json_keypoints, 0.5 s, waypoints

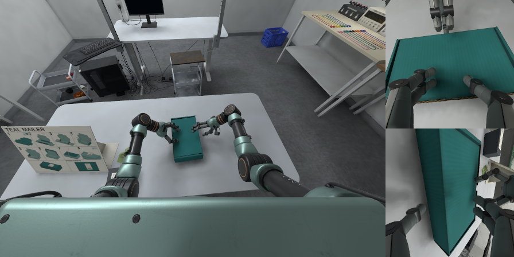R 536 -42 82, -11 73 -67, -10 66 74, 88, tips 0 -53 145, 12 52 146, -12 52 147. L 515 97 84, 10 -66 -74, -99 -3 -11, 50, tips 0 34 145, 12 -33 147, -12 -33 146. Base. Head 0 57. Camera 121 -1 773, 54 0 -84, 0 -100 0
{"right": {"points": [548.7, -129.8, 163.0, 541.4, -77.7, 42.3, 530.3, -5.9, 122.6], "thumb": [0.0, -53.4, 145.4], "index": [11.5, 52.2, 146.4], "middle": [-11.5, 51.8, 146.6]}, "left": {"points": [502.6, 176.4, 173.4, 480.0, 95.9, 80.6, 549.2, 97.7, 88.3], "thumb": [0.0, 33.9, 144.9], "index": [11.5, -33.0, 146.8], "middle": [-11.5, -32.6, 146.4]}, "base": [0.0, 0.0, 0.000], "head": [-0.001, 1.001]}

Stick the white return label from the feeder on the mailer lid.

{"right": {"points": [551.2, -135.3, 164.1, 542.7, -81.2, 44.3, 532.4, -10.6, 126.2], "thumb": [0.0, -53.9, 145.8], "index": [11.5, 52.2, 147.2], "middle": [-11.5, 52.1, 146.6]}, "left": {"points": [496.7, 211.9, 215.1, 474.1, 131.9, 121.7, 543.6, 133.7, 129.6], "thumb": [0.0, 33.7, 145.3], "index": [11.5, -32.5, 146.7], "middle": [-11.5, -32.8, 147.0]}, "base": [0.1, -0.1, 0.000]}
